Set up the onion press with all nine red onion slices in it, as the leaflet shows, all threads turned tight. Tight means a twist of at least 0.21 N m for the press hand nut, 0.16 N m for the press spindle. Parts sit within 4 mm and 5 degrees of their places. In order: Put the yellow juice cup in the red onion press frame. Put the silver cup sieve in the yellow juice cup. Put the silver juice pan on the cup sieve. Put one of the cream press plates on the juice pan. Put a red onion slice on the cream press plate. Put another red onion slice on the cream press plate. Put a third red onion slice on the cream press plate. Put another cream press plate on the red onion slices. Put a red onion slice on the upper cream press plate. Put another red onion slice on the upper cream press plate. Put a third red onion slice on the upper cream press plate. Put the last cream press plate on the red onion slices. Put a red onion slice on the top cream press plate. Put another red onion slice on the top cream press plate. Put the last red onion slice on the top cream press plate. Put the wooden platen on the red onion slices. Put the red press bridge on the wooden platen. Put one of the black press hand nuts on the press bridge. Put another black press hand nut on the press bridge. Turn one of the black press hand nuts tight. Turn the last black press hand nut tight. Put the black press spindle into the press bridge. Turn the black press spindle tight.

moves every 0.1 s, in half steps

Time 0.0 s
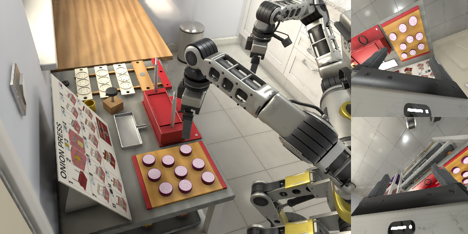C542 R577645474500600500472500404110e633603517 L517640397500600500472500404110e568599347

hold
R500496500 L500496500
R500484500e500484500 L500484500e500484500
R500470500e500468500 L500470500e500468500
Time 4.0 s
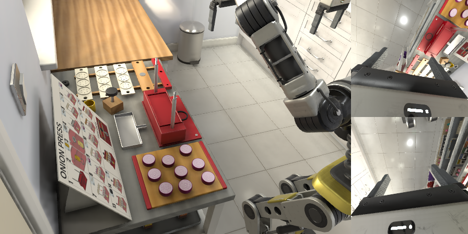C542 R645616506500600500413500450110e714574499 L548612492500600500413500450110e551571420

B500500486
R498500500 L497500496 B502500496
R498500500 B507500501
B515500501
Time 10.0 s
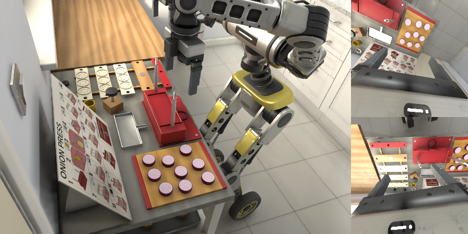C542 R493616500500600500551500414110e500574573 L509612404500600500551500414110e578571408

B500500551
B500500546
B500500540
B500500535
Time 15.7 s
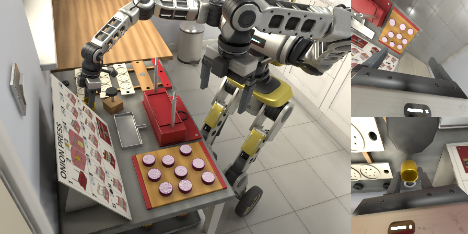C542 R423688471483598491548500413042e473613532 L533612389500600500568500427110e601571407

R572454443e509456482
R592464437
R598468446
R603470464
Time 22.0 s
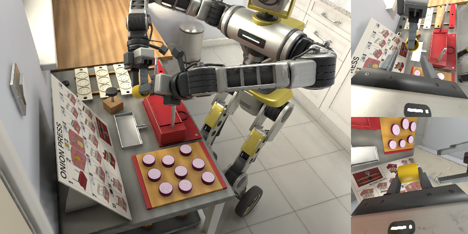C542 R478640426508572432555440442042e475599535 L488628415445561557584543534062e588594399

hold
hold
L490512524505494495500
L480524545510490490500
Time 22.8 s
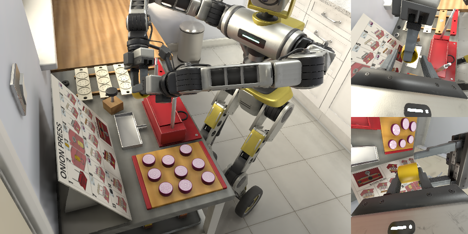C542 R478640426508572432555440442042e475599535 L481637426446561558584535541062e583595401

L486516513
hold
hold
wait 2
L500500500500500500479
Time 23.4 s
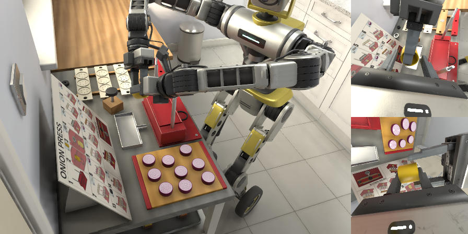C542 R478640426508572432555440442042e475599535 L480638427446561558584536541062e581597402

hold
hold
hold
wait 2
R500500500500500500520
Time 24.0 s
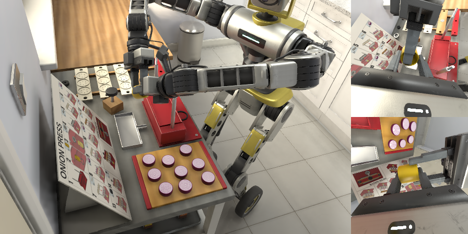C542 R478640426508572431555440442041e475599535 L480638427446561558584536541043e581597402

hold
hold
hold
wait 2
R498480519
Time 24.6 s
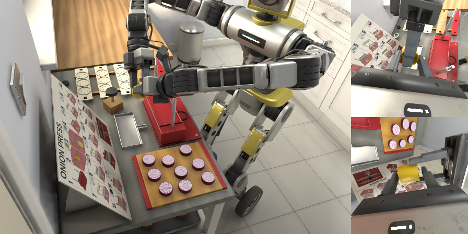C542 R478640426508572431555440442061e475599535 L480638427446561558584536541043e581597402

R493458540
R490448555500506498500
R482458556504516497500
R463492550513540491500
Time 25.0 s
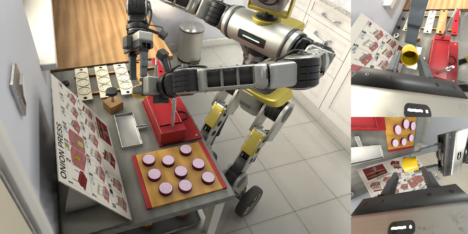C542 R476631436505573432551439439061e476596546 L480638427446561558584536541043e581597402

R443528542520564486500e512470510
R435546535521574482500e511470494 Le500492502
R439550532519576480500 L501500504498502500500
R439550532516578479500 L505512524491516496500
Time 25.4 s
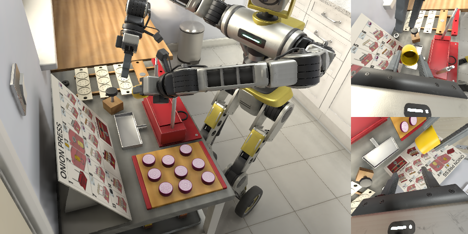C542 R463639445482583447504447415061e478591546 L480638428446561558584536541043e581596402

R441550532513576475500 L511526547484534491500
R443552531509574472500 L524538571473556489500
R445552531505574473500 L539544584463572489500
R446552529501574473500e498508478 L555544583455578490500e453480560
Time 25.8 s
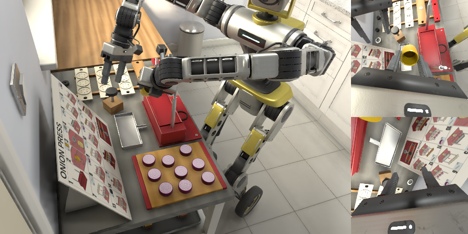C542 R450650452475591467446458427061e477592540 L485646442475576560594533497043e571596411

R446550529497574474500 L566542577452578493500e468466557
R448548528493572475500 L574538567453576499500e485456548
R448550526489570476500 L577534558454576503500
R446550525485570476500e486544503 L576538555453574509500
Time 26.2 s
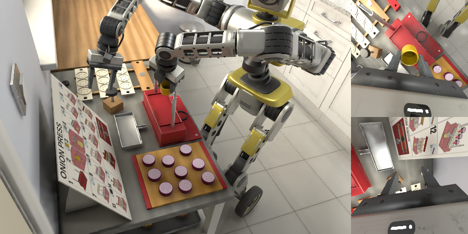C542 R438662458478594476409471470061e476596537 L501654457505594533574519435043e567587422

R445548523482570479500e487546507 L572550555454570515500
R445548523479568484500 L562572547462558515500
R445546523477568486500 L548590536474544513500
R443548523475566488500 L526604519487524509500e471534508
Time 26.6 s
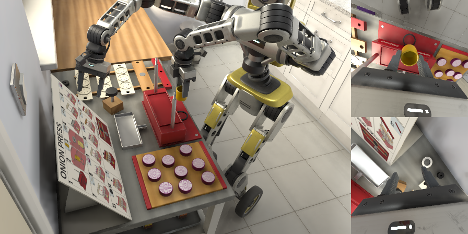C542 R426672463478594472404485525061e473605539 L515670467502600502536501407043e566580431

R441548522474566493500 L507608507496508503500e463576479
R443544521475564497500 L500590502e470580473
R449540520478558500500e496530509 L500562500e482560481
R460530516482544501500 L500530500e492530489
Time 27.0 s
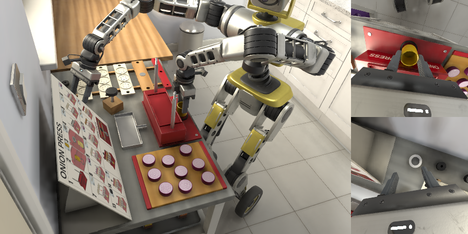C542 R413682468467589468427497568061e472611541 L516689468501600500532500405043e560595427

R474520511488528502500 Le499508496
R487508505494514503500
hold
R500500500
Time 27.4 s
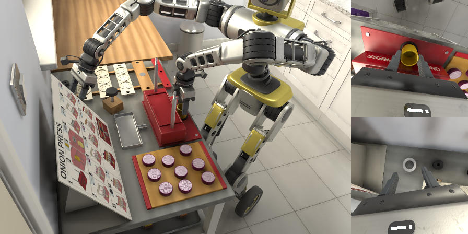C542 R410685469461587468437500578061e472613541 L516690468500600500532500405043e560596427

R500500500
hold
hold
L498510500502500498500
L498520502503500493500e493530493
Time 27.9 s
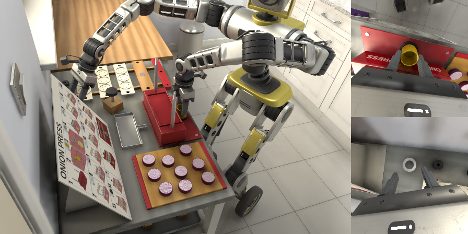C542 R410685470461587468437500577061e472613541 L515692468502600501533500405043e559597427

L500516502e493530493
L500504500500500498500e498510498
hold
hold
hold
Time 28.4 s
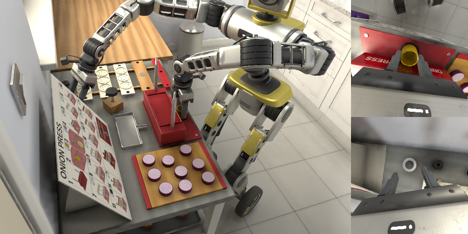C542 R410685469461587468437500577061e472613541 L515693469504600501532500405043e559600426

L500504500500500500519
hold
hold
hold
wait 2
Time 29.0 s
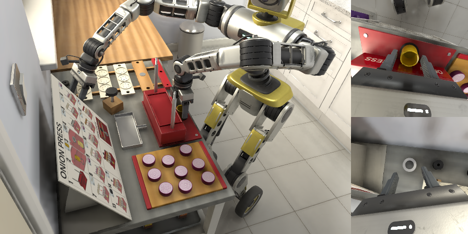C542 R410685469461587468437500577061e472613541 L515693469504600501532500405062e558600426

R502500498500512500500e499502494 L500468498
R504500497500524500500 L501436494
R503498495500524500500e500502490 L512422469
R501498496500518500500 L523420441
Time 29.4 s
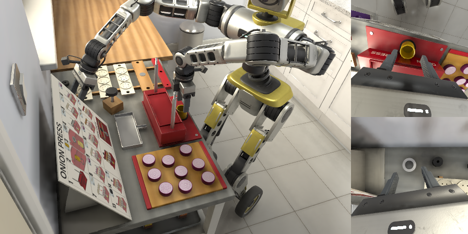C542 R410685469457586474447500585061e472613539 L516682466504600501532500405062e563593423

R502500498500510500500 L528424421500500502500
L532432412
L533434408498500500500
L533436406498500500500e577470457
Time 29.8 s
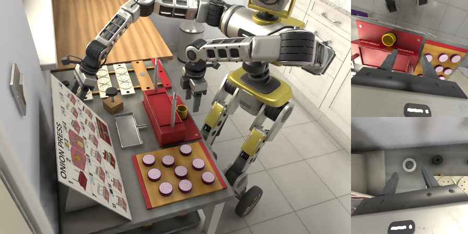C542 R410685469456586476451500587061e472613539 L523666447502600501532500405062e579585409

L533436408e578474462
L533436408498500500500e577482465
R500500500 L531436408498500502500e574488469
L531436408e570492474
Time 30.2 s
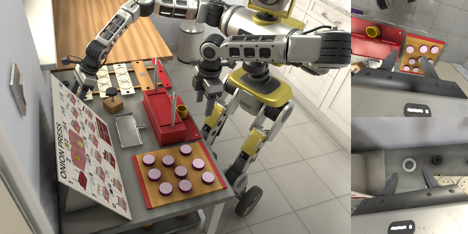C542 R410685469456586475451500587061e472613539 L530651426500600500532500405062e596581401

L533436410e563494480
L530440415498500500500e554496485
L524454432e539498492
L518468454
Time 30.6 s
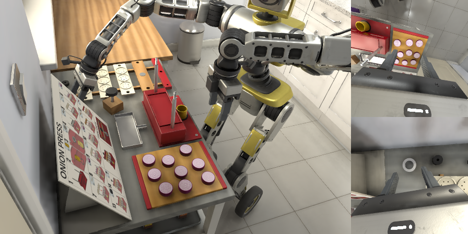C542 R410685469456586475451500587061e472613539 L537639408500600500532500405062e609580398

L508482476500500500500
hold
hold
hold
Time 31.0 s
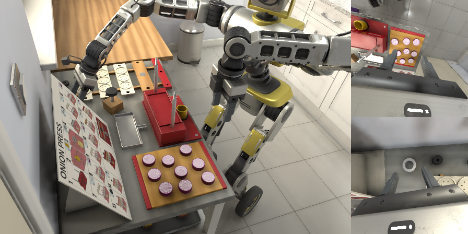C542 R410685469456586475451500587061e472613539 L538636405500600500532500405062e610580397

hold
R491520494
R484538489
R479546488
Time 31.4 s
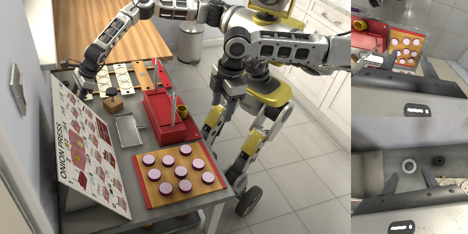C542 R409688468456587476451500587061e472616536 L538636405500600500532500405062e610580398

R479544486500500500500
R481540487
R484532491
R491516496
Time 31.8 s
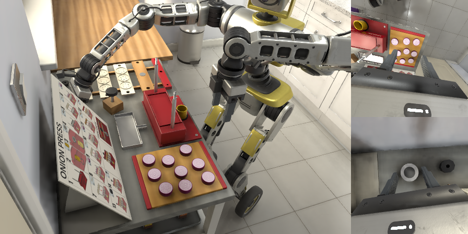C542 R404698465457587476451500587061e473624528 L538636405500600500532500405062e610580398

R498504498
hold
hold
hold
R500500500500500500482
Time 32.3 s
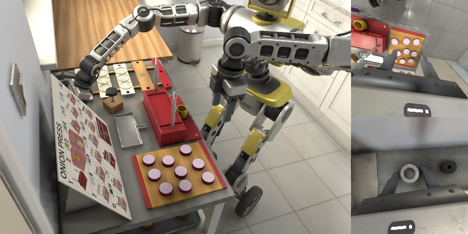C542 R404699465456587476451500587061e473624528 L538636405500600500532500405062e610580398

hold
hold
hold
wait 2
R504470499
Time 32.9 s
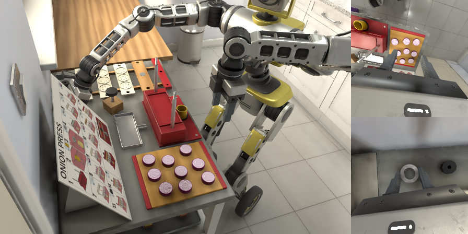C542 R404698465457587476451500587045e473624528 L538636405500600500532500405062e610580398

R514440499500502500500
R546430497500506500500
R582438494500508500500
R600444493500508500500
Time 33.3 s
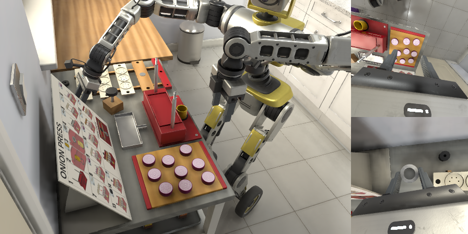C542 R417683464455586477455500589045e472613535 L538636405500600500532500405062e610580398

R606448492500510500500e505456534
R608452491502510498500
R609454493502510498500
R611460495500510500500
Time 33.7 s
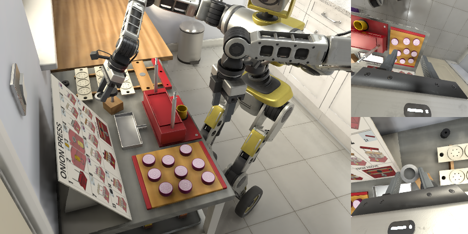C542 R441673462454586481462500592045e474604541 L538636405500600500532500405062e610580397

R613468496500510500500
R616478498502510498500
R618486501502512498500e509472472
R619496505500512498500
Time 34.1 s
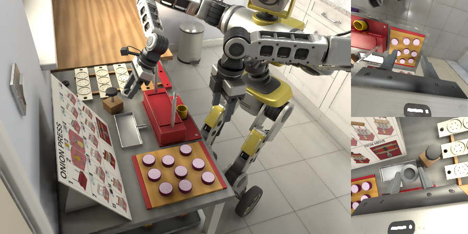C542 R466668462452587485469500595045e475598538 L538636405500600500532500405062e610580397

R618506510500510500500
R616514512502510500500 L500500500
R616522512502510498500e515492430
R617526514500510498500
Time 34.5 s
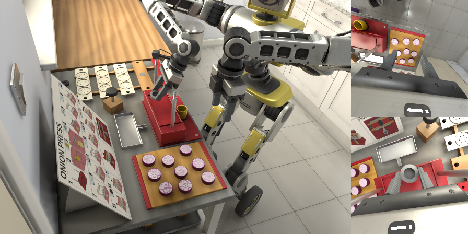C542 R492672465451586488477500597045e478595526 L538636405500600500532500405062e610580398

R613528517500512498500
R607536516502510498500
R596544512500508500500
R558548507500506500500
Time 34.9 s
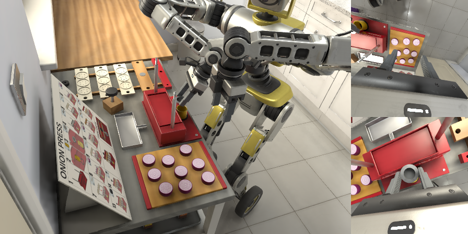C542 R514680468450586492483500599045e484600506 L538636405500600500532500405062e610580398

R521546502e512526467
R502530502
hold
hold
hold
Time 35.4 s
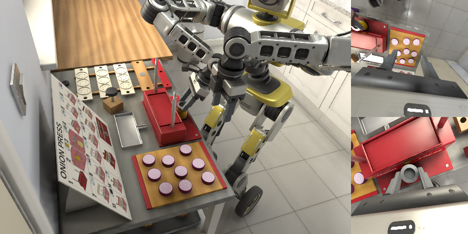C542 R515685468451587492484500599045e485604501 L538636405500600500532500405062e610580398

hold
hold
hold
R496512501
R496522501
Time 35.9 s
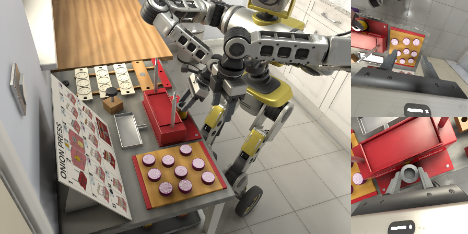C542 R515686468451587492484500599045e485604501 L538636405500600500532500405062e610580397

R498516500
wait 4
R500500500500500500517
hold
hold
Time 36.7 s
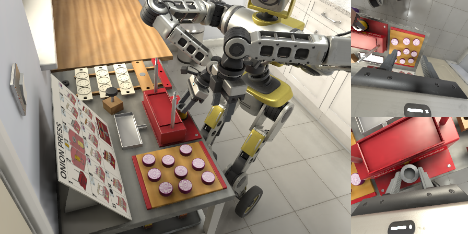C542 R515688468451587492484500599045e485606501 L538636405500600500532500405062e610580397

hold
hold
hold
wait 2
R500470500500500500530
